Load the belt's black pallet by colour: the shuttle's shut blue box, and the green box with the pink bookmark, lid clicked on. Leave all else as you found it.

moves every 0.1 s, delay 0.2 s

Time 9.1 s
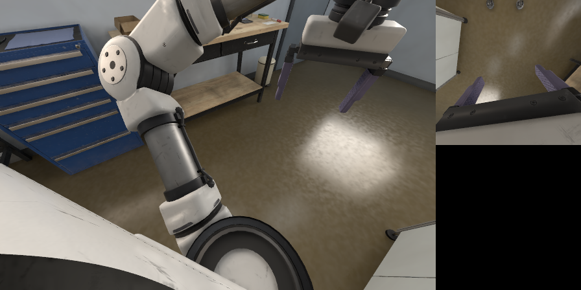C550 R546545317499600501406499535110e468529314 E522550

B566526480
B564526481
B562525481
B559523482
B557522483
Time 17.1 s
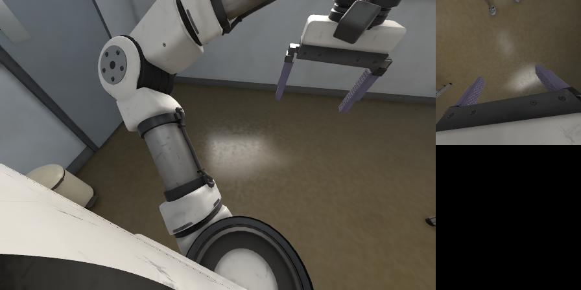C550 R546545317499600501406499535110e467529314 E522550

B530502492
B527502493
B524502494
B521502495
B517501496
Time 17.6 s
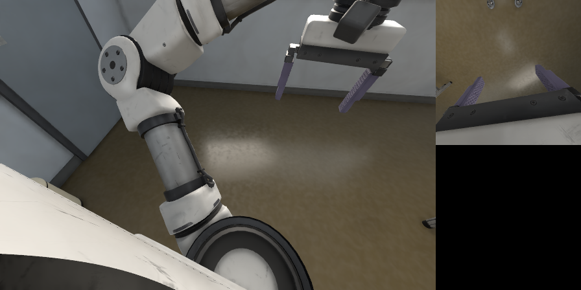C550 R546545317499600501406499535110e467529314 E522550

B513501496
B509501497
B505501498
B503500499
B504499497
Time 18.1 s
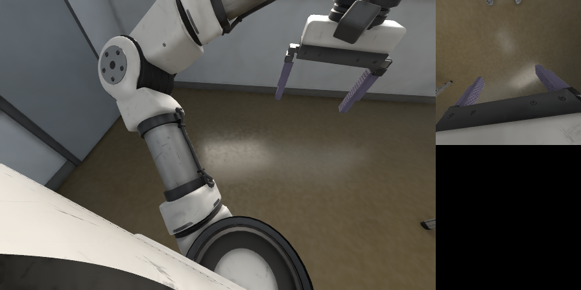C550 R546545317499600501406499535110e468529315 E522550

B508498492
B514496485
B521495478
B527493472
B532492466
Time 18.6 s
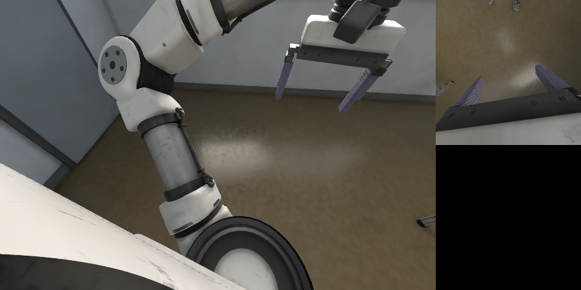C550 R546545317499600501406499535110e468530314 E522550

B537490460
B542489455
B547487450
B551486445
B555484441
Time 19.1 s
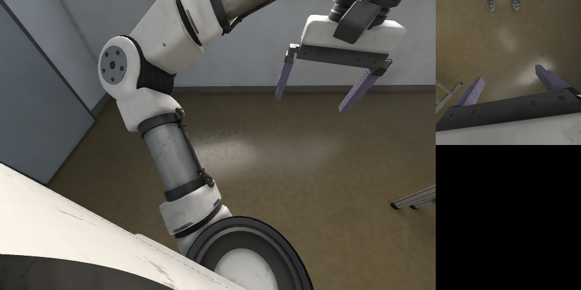C550 R546545317499600501406499535110e468530314 E522550

B559483437
B563482433
B565481429
B568479426
B570478424
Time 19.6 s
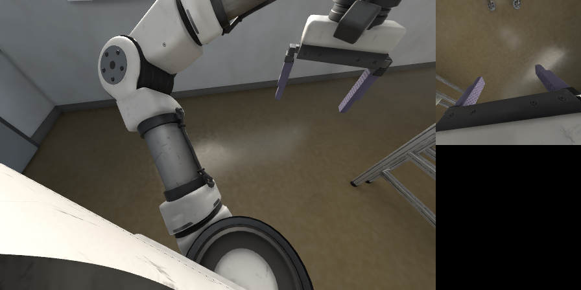C550 R546545317499600501406499535110e473529318 E522550

B572478422
B573478420
B575477419
B575477419
B575477419
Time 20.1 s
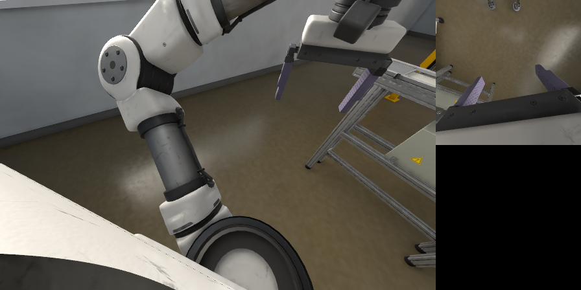C550 R546545317499600501406499535110e468529314 E522550

B574477420
B573478421
B572478422
B570479424
B568479427
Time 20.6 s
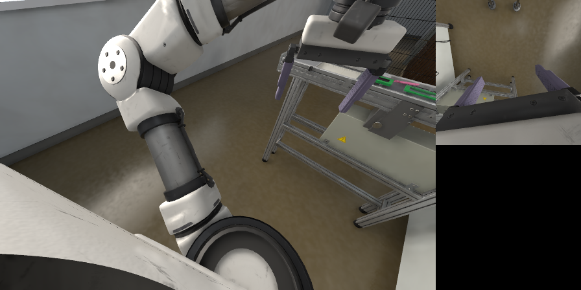C550 R546545317499600501406499535110e468529314 E522550

B565481430
B562482433
B559483436
B555484440
B551486445
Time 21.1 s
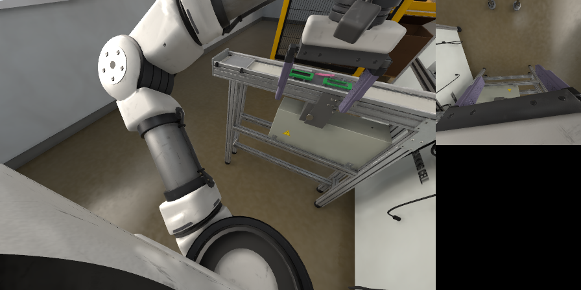C550 R546545317499600501406499535110e468529314 E522550

B546487451
B542489456
B537490461
B531492466
B525494472
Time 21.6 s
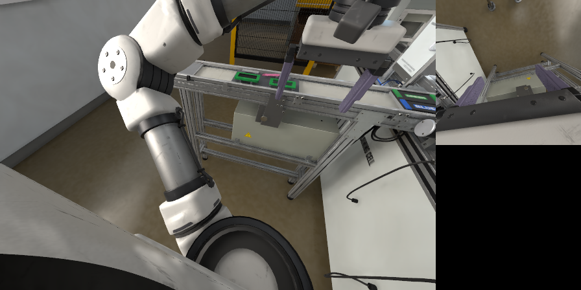C550 R546545317499600501406499535110e467529314 E522550

B520495479
B514497485
B508498491
hold
hold
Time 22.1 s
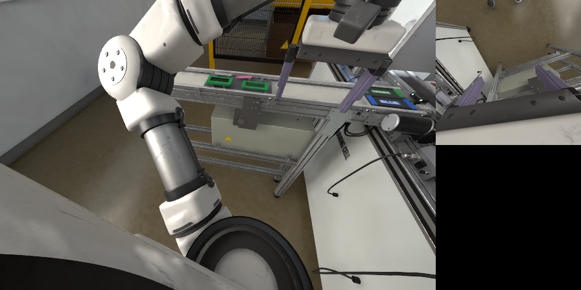C550 R546545317499600501406499535110e467529314 E522550

hold
hold
hold
R500499500
R500496500e500496500
R500490500e500490500
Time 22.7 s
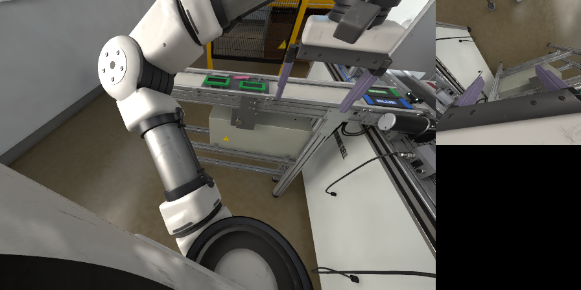C550 R546545317499600501406499535110e467529314 E522550

R500484500e500483500
R500479500e500479500
R500475500e501476500
R500472500e502475499
R500474500e502477499
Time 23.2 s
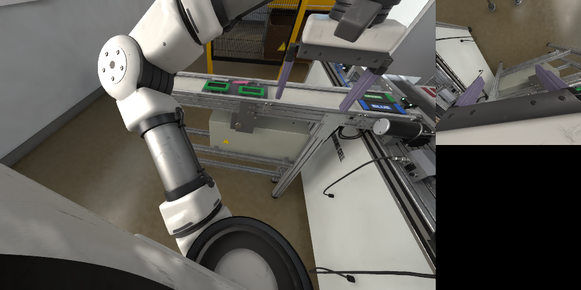C550 R546545317499600501406499535110e468530314 E522550

R500479500e501480500
R500482500e500481501
R500480500e500479500
R500479500e500479500
R500478500e500478500
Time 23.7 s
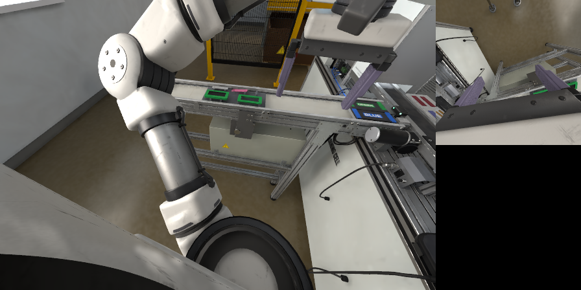C550 R546544317499600501406499535110e468530314 E522550

R500478500e500478500
R500479500e500478500
R500480500e500479500
R500480500e500479500
R500480500e500479500
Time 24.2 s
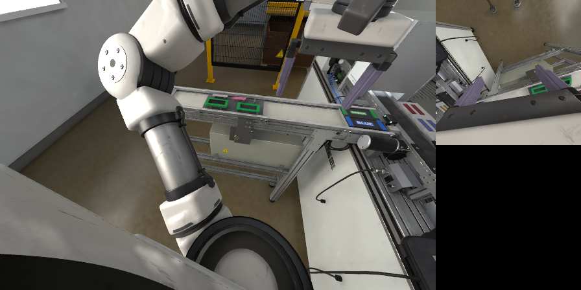C550 R546544317499600501406499535110e468530314 E522550

R500479500e500479500
R500479500e500479500
R500478500e500479500
R500479500e500479500
R500482500e499480500
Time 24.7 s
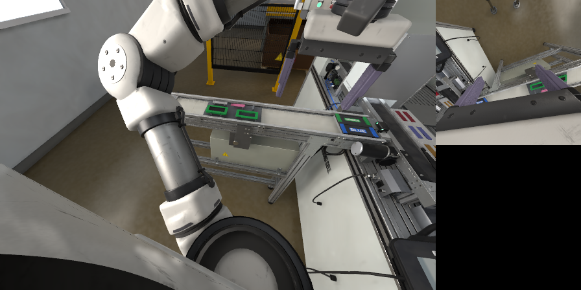C550 R546544317499600501406499535110e468530314 E522550

R500488500e498484501
R500494500e498491501
hold
hold
hold
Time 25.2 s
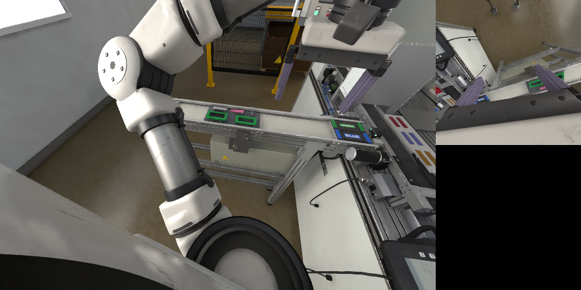C550 R546546317499600501406499535110e467530314 E522550

hold
hold
B503500498
B510500494
B520499488
B531499482
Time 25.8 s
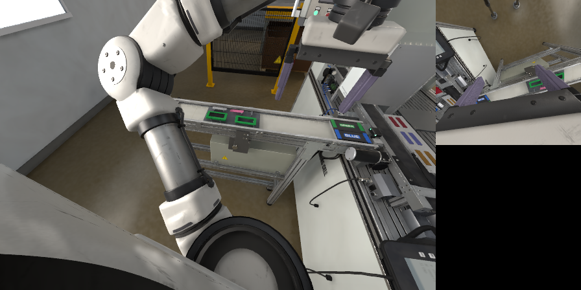C550 R546545317499600501406499535110e467530314 E522550

B541498477
B549498472
B556498467
B562497464
B567496461
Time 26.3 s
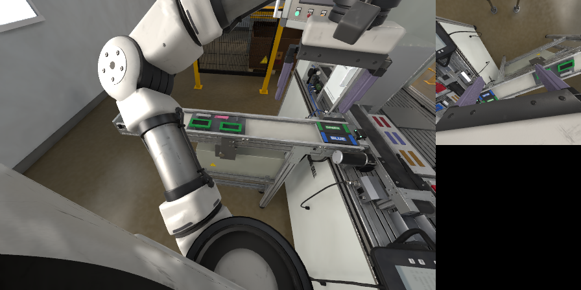C550 R546545317499600501406499535110e465530312 E522550

B570496459
B572496458
B572496458
B572496458
B569496459
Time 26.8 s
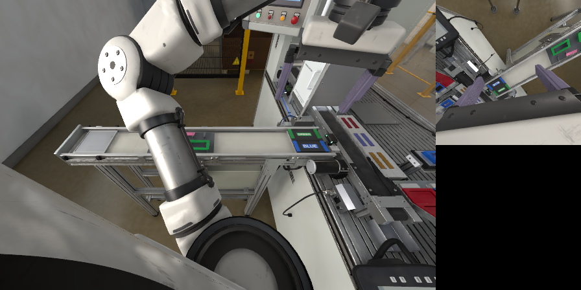C550 R546545317499600501406499535110e464530310 E522550

B565496461
B560497465
B554498469
B546498473
B537498478
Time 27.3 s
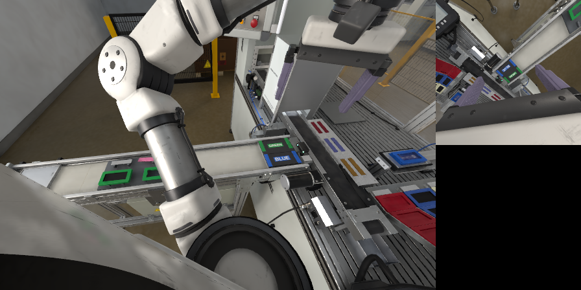C550 R546545317499600501406499535110e465529311 E522550

B528499483
B518500489
B508500495
hold
hold
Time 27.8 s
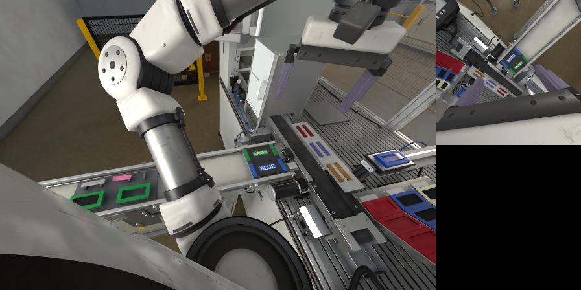C550 R546546316499600500406499535110e467529313 E522550

hold
hold
R506503502500497499466
R513506502500493497500
R521511503501488495500
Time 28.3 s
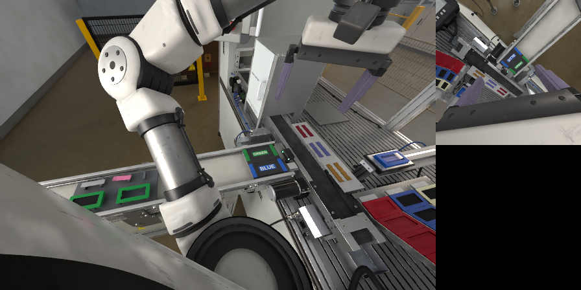C550 R547546317499600501406499535110e467529314 E522550

R527514504501485494500
R531516505501482493500
R533517506502481493500e511500506
R534518507502481493500e517510515
R535518507502481493500e521516521
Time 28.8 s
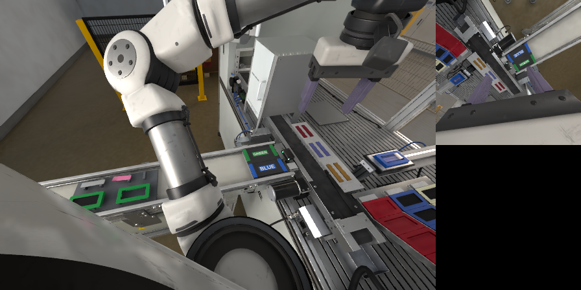C550 R559552319508600503401508510076e470528315 E522550

R535518507502480493500e522515519
R535518506502480493500e524513517
R534518506501481494500e523508512
R534518507501481495500e525508512
R535518507500480495500e527510512
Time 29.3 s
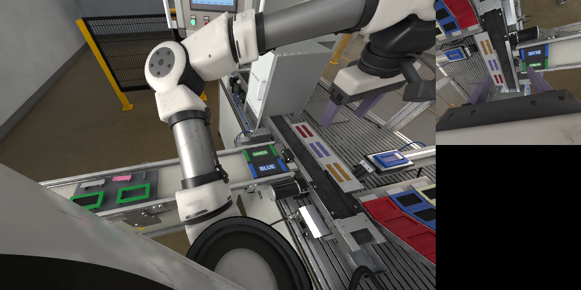C550 R577562322517598511405519477076e481534323 E522550

R536519507500480494500e528509511
R535519507499480494500e529513511
R534519506498481494500e529515511
R534519506497481494500e527512508
R534518506496481494500
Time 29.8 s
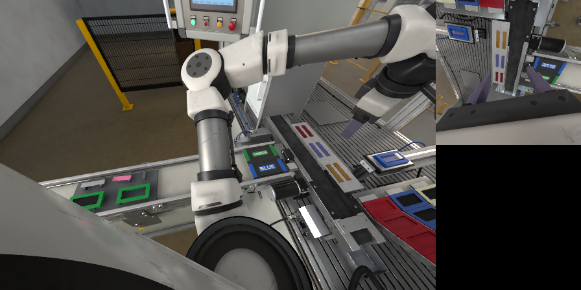C550 R595571325521596517421527445076e495538329 E522550

R534518505495481494500
R534518505495481494500
R534518506495481495500
R533518506495481495500
R533518505494481495500
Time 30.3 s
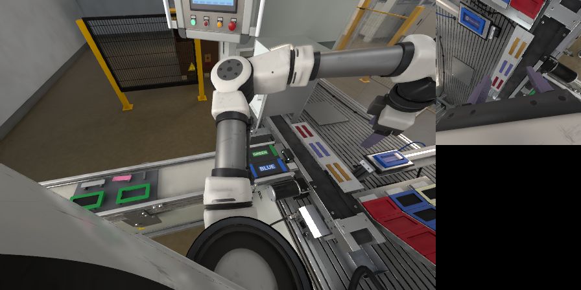C550 R612581328524596517447528420076e509543332 E522550

R533517505493482495500
R533517505492482496500
R532518505492482495500
R533518505492482495500
R534518505492482494500
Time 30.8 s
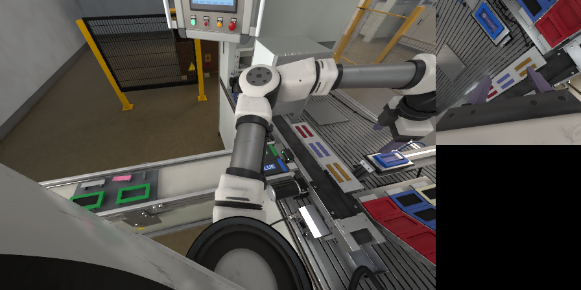C550 R630590331526596513478519404076e524547332 E522550

R537520506492483494500
R540523506492483493500
R545526508493484493500
R548529509495486493500
R546530509497491495500
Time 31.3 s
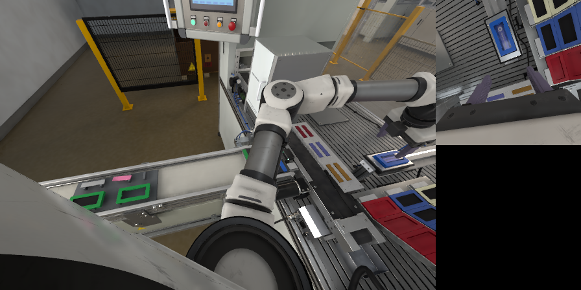C550 R649601334532594508511505401076e538555330 E522550

R541528509499495497500
R531521507
R521514504
R510506503
hold
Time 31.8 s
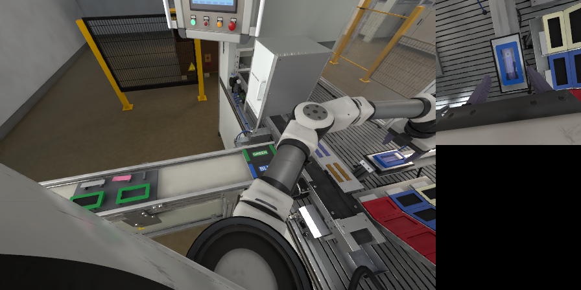C550 R669614338536593508523500403076e557564323 E522550

hold
hold
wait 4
R504507499499501500494
R508515498
R509519498
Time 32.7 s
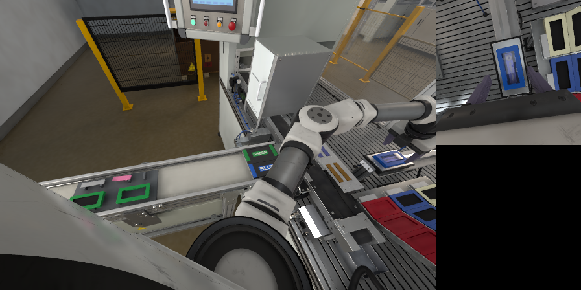C550 R670615338536593509523500403076e559566321 E522550

R508517499
R506514501
R505511500
R503507501
hold
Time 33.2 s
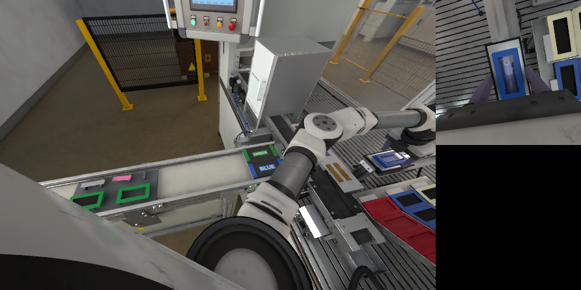C550 R674623338536593508522499402070e563570319 E522550

hold
R500500500500500500460
R500500500500500500460
R500500500500500500460
hold
R500500500500500500460
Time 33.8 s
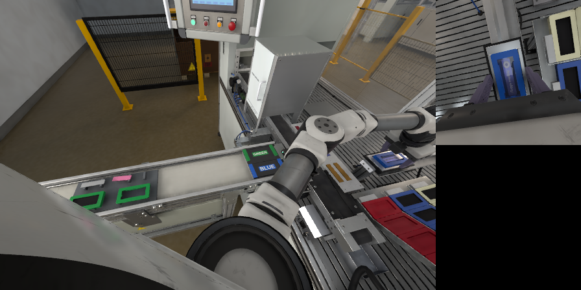C550 R675625338537593508522500402070e564571318 E522550

R500500500500500500490
R500500500500500500490
R500500500500500500490
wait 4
R500490500
R497480499
R484474499
R468477500
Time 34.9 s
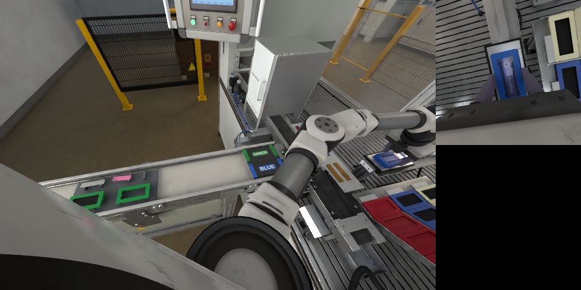C550 R675623338537593508522500402055e564571318 E522550

R454486501
R446495499
R441500499
R440501499
R441501499
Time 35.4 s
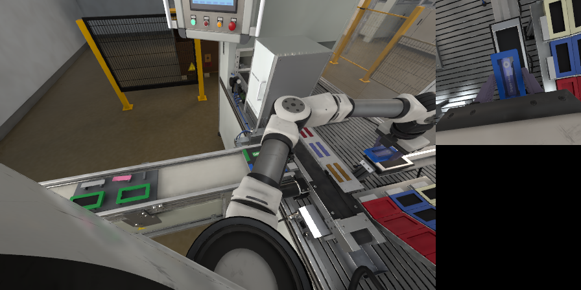C550 R655615337537592508522500402055e546564329 E522550

R441501499
R441501499e442501509
R441501499
R441501499
R441501499500500501500
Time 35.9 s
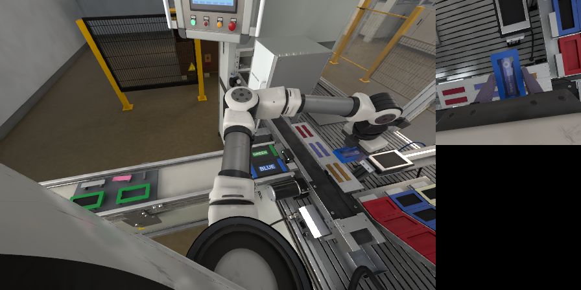C550 R625615337537592508522500402055e516562337 E522550

R440501499
R441501499
R441500499
R441501499
R440503499
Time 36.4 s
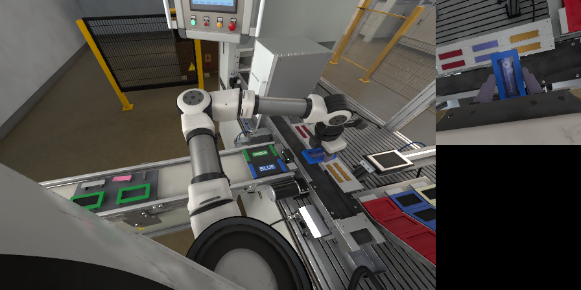C550 R595615336537593508522500402055e486563335 E522550

R441504498
R442508496
R443513495
R448518495
R456520494
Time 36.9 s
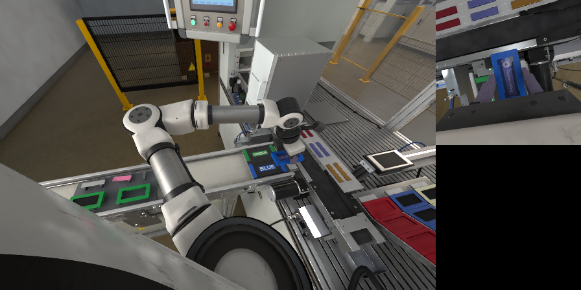C550 R565618335537592508522500402055e456566322 E522550

R468518494
R480514496
R490507498500499501500
hold
hold
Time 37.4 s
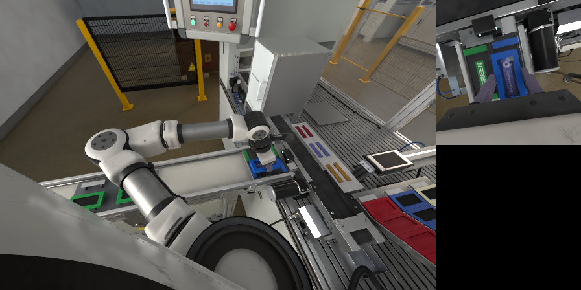C550 R548626332537593508522500402055e439572306 E522550

hold
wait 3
R507503501
R514506501500501500500
R515509501
R510509501
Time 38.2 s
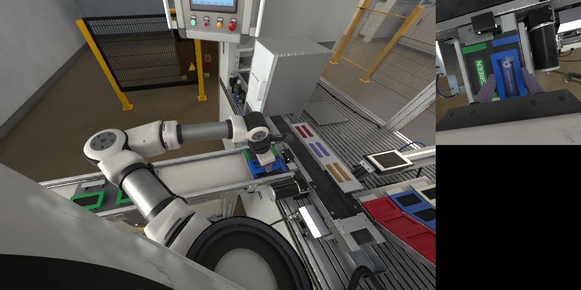C550 R549626332536593509523500403055e439572307 E522550

R505509500
R501507500500500499510
R500505500500500500506
R500502500500500500500
hold
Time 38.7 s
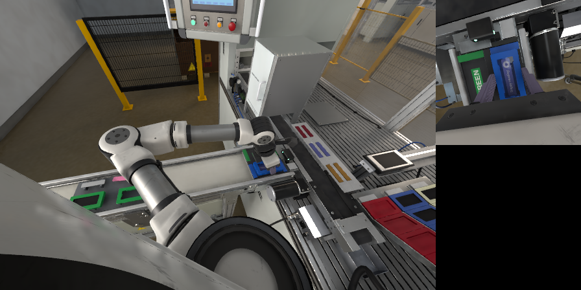C550 R553631333537593508522500402055e443574311 E522550

hold
hold
hold
hold
hold
R498493500
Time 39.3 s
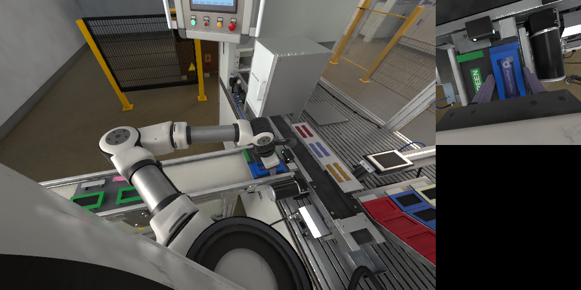C550 R553631333537593508522500402061e443574311 E522550

R496485499e496497496
R495478499
R494475498
R495478499
R496484499
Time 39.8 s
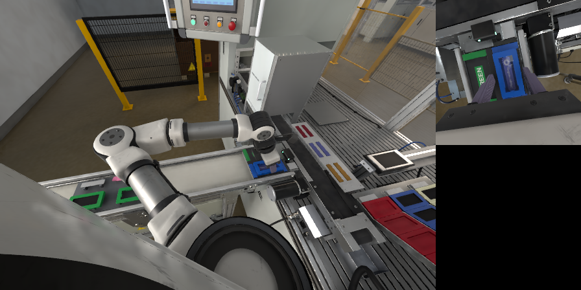C550 R552624332537593508522500402061e442572309 E522550

R498492500
hold
hold
B499500501
B497499508
B492497522
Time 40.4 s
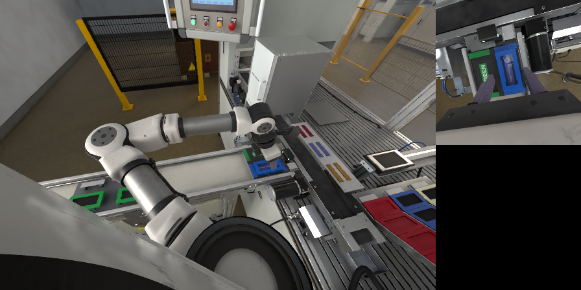C550 R550619332537593508522500402061e440569308 E522550

B487494538
B482491553
B479489563
B477488569
B476488571
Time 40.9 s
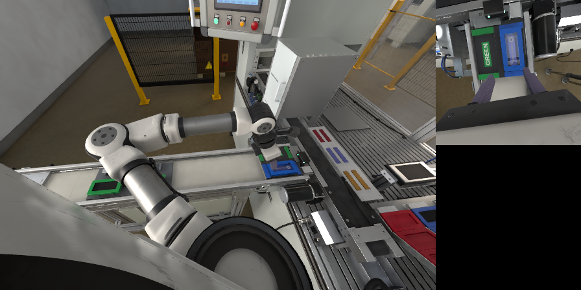C550 R550619332537593508522500402061e443569310 E522550

B477489569
B479490563
B483491553
B487493540
B492496524
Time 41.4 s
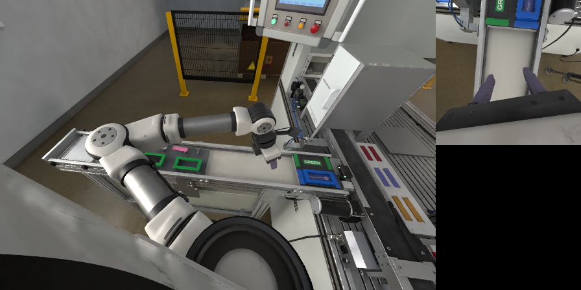C550 R550619332537593508522500402061e443569310 E522550

hold
hold
hold
hold
hold
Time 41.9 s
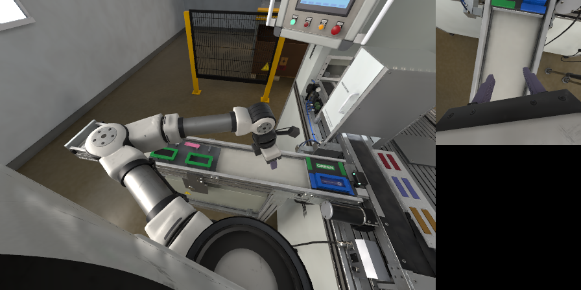C550 R550619332537593508522500402061e440569308 E522550

hold
hold
R497500502500497500500
R492499504500493500500
R487498507500488501500
R484497509500484501500
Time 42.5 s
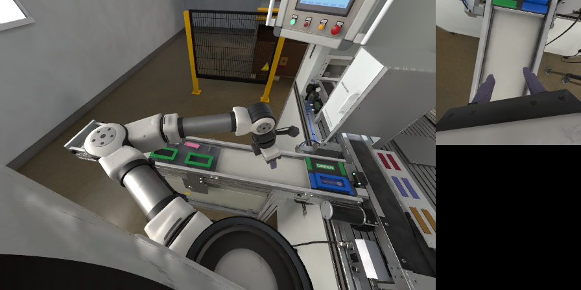C550 R549619332536593509524500403061e440569308 E522550

R481498511499481501500
R480498511499480501500
R479498511499480501500
R479497511499480501466
R479498511499480501500
